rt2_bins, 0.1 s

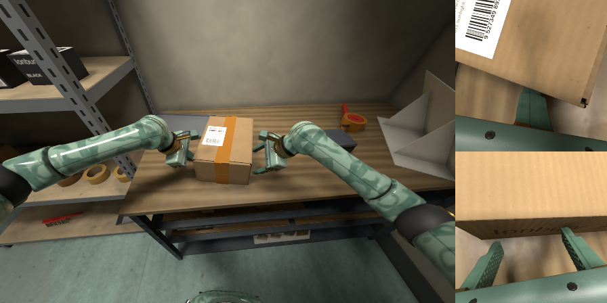R 539 -82 68, 29 52 -80, 94 2 35, 80. L 533 149 69, 34 -36 -87, -93 -2 -35, 0. Base. Head 3 45. Camera 154 4 498, 71 4 -71, 5 -100 0

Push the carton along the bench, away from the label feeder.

0 128 137 128 128 128 131 70 126 139 128 128 128 130 255 128 128 128 128 128
